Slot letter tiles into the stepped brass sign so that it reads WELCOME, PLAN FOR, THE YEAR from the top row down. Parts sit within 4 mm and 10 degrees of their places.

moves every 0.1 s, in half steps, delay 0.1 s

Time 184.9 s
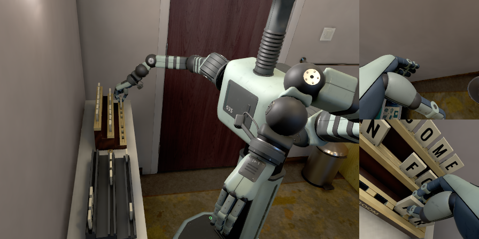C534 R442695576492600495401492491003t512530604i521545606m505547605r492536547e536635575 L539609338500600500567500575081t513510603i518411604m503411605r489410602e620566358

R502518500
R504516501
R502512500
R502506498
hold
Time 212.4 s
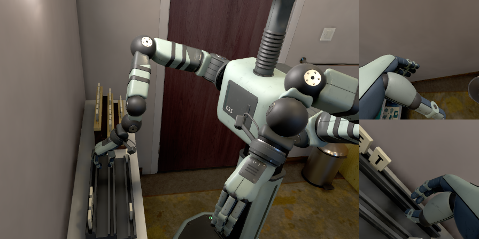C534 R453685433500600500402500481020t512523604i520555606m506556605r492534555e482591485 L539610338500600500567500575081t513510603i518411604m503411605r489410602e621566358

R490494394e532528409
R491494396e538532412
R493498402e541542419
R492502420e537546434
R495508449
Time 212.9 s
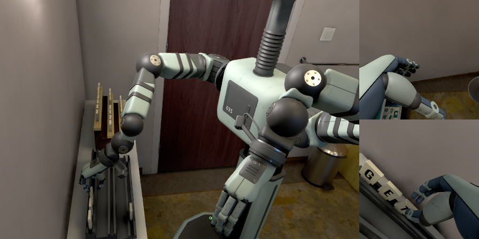C534 R451684405500600500402500480020t512523604i520555606m506556605r492534555e491600463 L539610338500600500567500575081t513510603i518411604m503411605r489410602e621566359

R495506475
R499502494
hold
hold
R500498502
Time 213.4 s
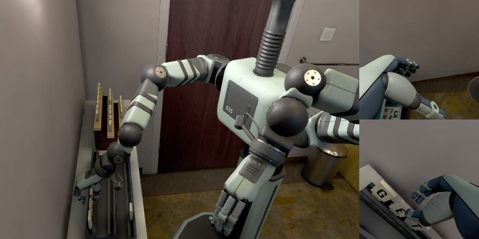C534 R450686400500600500402500481020t512523604i520555606m506556605r492534555e494603460 L539610338500600500567500575081t513510603i518411604m503411605r489410602e621566359

hold
R502500502
R501510506
R501520506t500502500i500498500m500498500
R501524506t501504499i500497499m500498499
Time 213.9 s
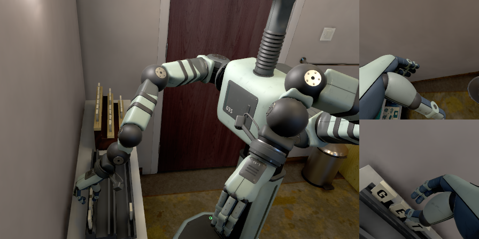C534 R450687400500600500402500481019t512523604i520555606m506556605r492534555e494604460 L539610338500600500567500575081t513510603i518411604m503411605r489410602e621566358

R501524504t500501500i500497500m500498500
R502520502t500504500i500495500m500496500
R502514502m500496500
Ri500494500m500495500
Rt500504500i500494500m500495500
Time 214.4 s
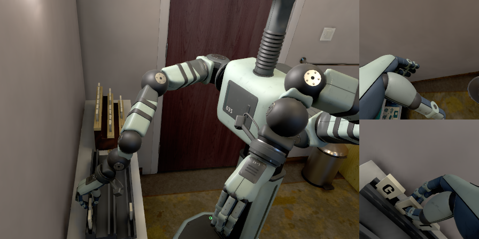C534 R450693400500600500402500481009t513528604i520549606m506551605r492534555e494608459 L539610338500600500567500575081t513510603i518411604m503411605r489410602e621566358

R499498504i500494500m500495500
R499494504t500499500i500498499m500495500
R501482504t500503499i499497499m499499499
R501462504t501509497i498496498m499498498r500500498
R501432506t501514496i498495498m499497498
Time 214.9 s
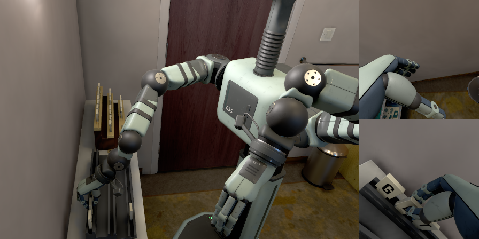C534 R450690400500600500402500481005t512528605i520545606m505546605r492534555e494605460 L539610338500600500567500575081t513510603i518411604m503411605r489410602e621566358

R502414514i499494498m500496498r500500497
R504414531
R505432553m500495498r500500498
R506464577t502511496r500500498
R506494596r500500498e461476580
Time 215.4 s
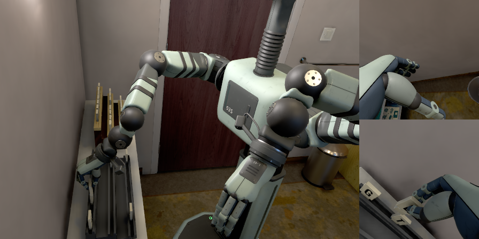C534 R451672407499600499402499480003t512530604i521545606m506547605r492534552e489589471 L539610338500600500567500575081t513510603i518411604m503411605r489410602e621566359

R506512608e461490586
R508516610r500500498
R510516612
R511516612
R511516612i498493497r500501498
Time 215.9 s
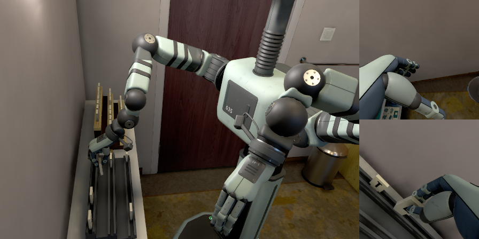C534 R452675435499600499402499480003t512530604i521545606m506547605r492534549e481586495 L539610338500600500567500575081t513510603i518411604m503411605r489410602e621566358

R510516612
R508516612500502502500e495512602
R510518612
R510518612i498494498r499501499
R508516610
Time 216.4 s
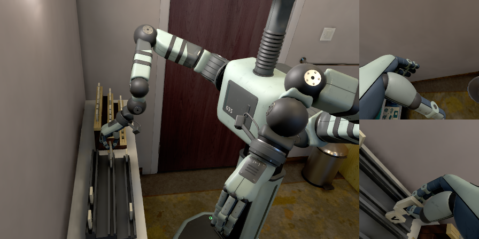C534 R455679464498600499402498481003t512530604i521545605m506547605r492535547e481588524 L539610338500600500567500575081t513510603i518411604m503411605r489410602e621566358

R508516610500500502500
R508516610
R506516612
R504516609
R501518601498500500500
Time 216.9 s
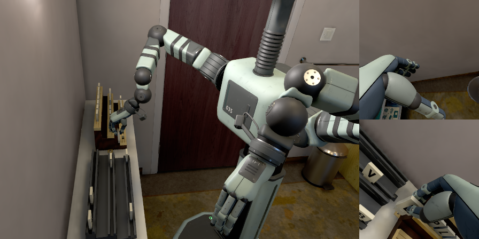C534 R456683493497600499402497482003t512530604i521545606m506547605r491536546e499604560 L539610338500600500567500575081t513510603i518411604m503411605r489410602e620566358

R500518595e625632591
R495518598e619604560
R488518607
R483518603
R484520595
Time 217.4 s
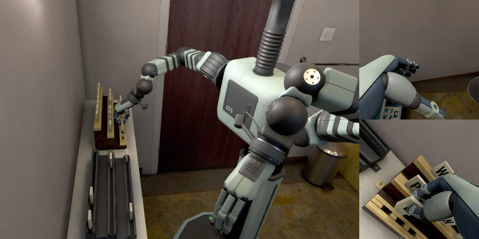C534 R453688520497600498402497482003t512530604i521545606m506547605r491536546e528629575 L539609338500600500567500575081t513510603i518411604m503411605r489410602e620566358

R488520573
R492520547
R497512524
hold
hold
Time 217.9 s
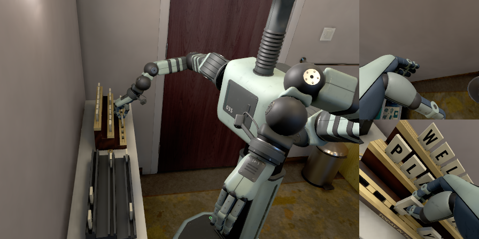C534 R451693534497600499402497482003t512530604i521545606m506547605r491536546e534631576 L539609338500600500567500575081t513510603i518411604m503411605r489410602e620566358

R502498498
hold
R502500498500504502500
R503504496499510504500
R503506496499510506500
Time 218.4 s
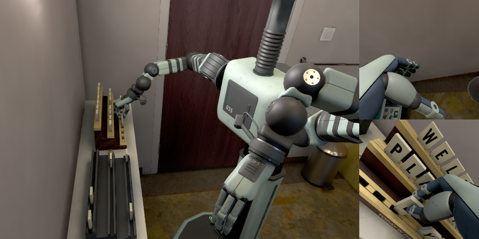C534 R451693534496600499401495485003t512530604i521545606m506547605r491536546e535632576 L539609338500600500567500575081t513510603i518411604m503411605r489410602e620566358

R503504496499508504500
R502508498500506502500e504512499
R502512500
R502516500
R502516500
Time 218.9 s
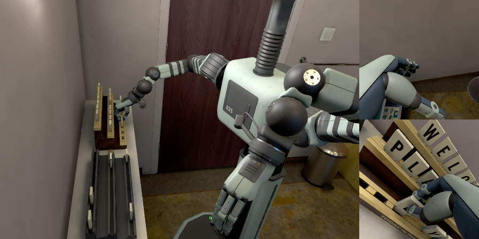C534 R451696533494600499401494490003t512530604i521545606m506547605r491536546e535634575 L539610338500600500567500575081t513510603i518411604m503411605r489410602e620566358

R502516500
R502514500
R502508500
hold
hold
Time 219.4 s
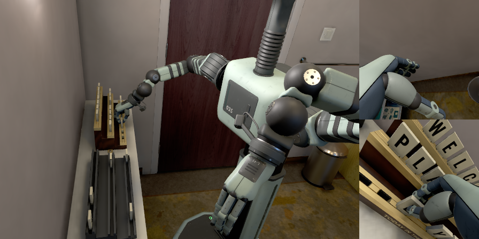C534 R451699533493600499401493490003t512530604i521545606m506547605r491536546e535635575 L539609338500600500567500575081t513510603i518411604m503411605r489410602e620566358

hold
Rt501506498i499496498m500496498
Rt500501500i500499500m500499500
Rt500499500i500501500m500501500
Ri500501500
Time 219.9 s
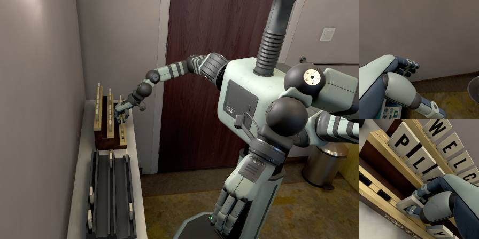C534 R451699533493600499401493490005t512528604i521546606m506547606r491536546e535635575 L539610338500600500567500575081t513510603i518411604m503411605r489410602e620566358

Ri500501500m500501500
Rt500499500i500502500m500502500
Rt500496500i500504500m500504500
Rm500504500
Ri500505500m500504500r500499503
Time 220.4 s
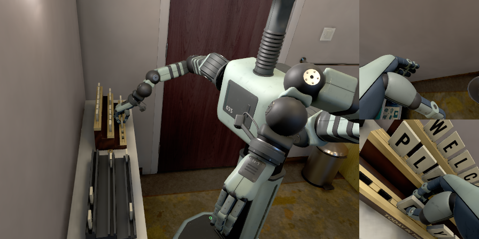C534 R451699533494600499401493490013t512525604i521549606m506551605r491536546e535635575 L539609338500600500567500575081t513510603i518411604m503411605r489410602e620566358

Rt501500500i499504500m500502500r501498505
R502492500t501501500r501498506
R502478500r500499505
R503468496r500500504
R506466485
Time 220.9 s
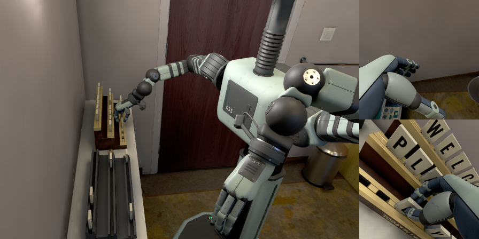C534 R451696533494600499401493489015t513525604i520553606m506553605r492534554e535634576 L539609338500600500567500575081t513510603i518411604m503411605r489410602e620566358

R511470465
R518478436e469492494
R524486412t500498501i500502500m500502500
R525494398500498500500t500498501
R525500400t500498500
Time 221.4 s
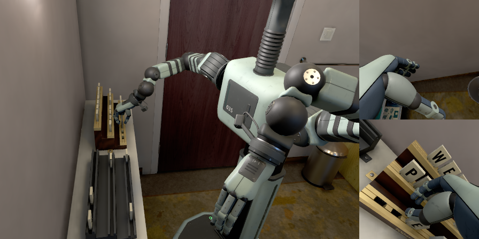C534 R455691515494600499401493489018t513524605i520555606m506555605r492534555e524629574 L539610338500600500567500575081t513510603i518411604m503411605r489410602e620566358

R523500420500498498500
R518498442e390384443
R515498449e394378419
R518498438500498500500e390392385
R523498416500498498500e394420353
